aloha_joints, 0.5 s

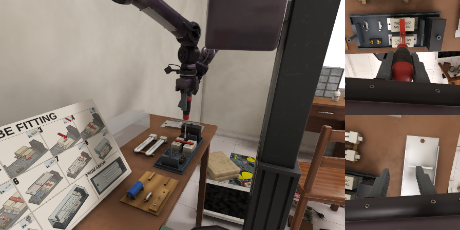R joints 68 85 -123 126 -12 -33 -93, 335 -284 153, 41 11 -91, 26 -97 0, 46. L joints 89 -14 -115 104 -66 -7 20, 240 -98 205, 0 0 -100, -12 -99 0, 29. Torso joints 919. Base. Camera -16 635 454, 37 -86 -35, -91 -40 2
[1.558, -0.246, -2.011, 1.815, -1.150, -0.116, 0.351, 0.27, 1.180, 1.479, -2.142, 2.204, -0.218, -0.583, -1.619, 0.42, 0.919, 0.000, 0.000, 0.000]

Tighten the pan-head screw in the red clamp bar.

[1.551, -0.244, -2.019, 1.812, -1.149, -0.125, -0.713, 0.18, 1.179, 1.475, -2.144, 2.201, -0.215, -0.582, -1.620, 0.42, 0.920, 0.000, 0.000, 0.000]
